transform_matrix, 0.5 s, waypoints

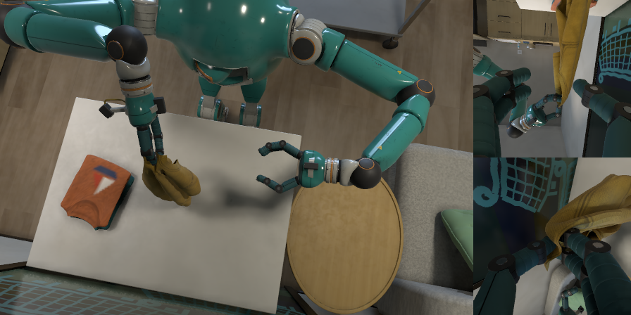R 498 -70 470, 73 21 -66, -63 -16 -76, 0, tips 0 -3 143, 12 5 148, -12 1 148. L 450 171 356, 3 -96 -26, 100 4 -1, 49, tips 0 34 145, 12 -33 147, -12 -33 147. Base. Camera 615 136 1179, -20 -4 -98, -17 99 -1
right matrix: 0.266 -0.635 0.726 0.498 -0.964 -0.163 0.210 -0.070 -0.015 -0.755 -0.655 0.470; gripper: 0.000; thumb: 0.000 -0.003 0.143; index: 0.012 0.005 0.148; middle: -0.012 0.001 0.148
left matrix: -0.022 0.999 0.032 0.450 0.262 0.036 -0.964 0.171 -0.965 -0.013 -0.262 0.356; gripper: 0.049; thumb: 0.000 0.034 0.145; index: 0.012 -0.033 0.147; middle: -0.012 -0.033 0.147
base: 0.000 0.000 0.000

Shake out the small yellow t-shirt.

right matrix: 0.238 -0.639 0.731 0.505 -0.971 -0.145 0.190 -0.070 -0.015 -0.755 -0.655 0.470; gripper: 0.001; thumb: 0.000 0.023 0.125; index: 0.012 -0.024 0.130; middle: -0.012 -0.025 0.131
left matrix: -0.040 0.991 0.130 0.455 0.260 0.136 -0.956 0.155 -0.965 -0.004 -0.263 0.355; thumb: 0.000 0.033 0.146
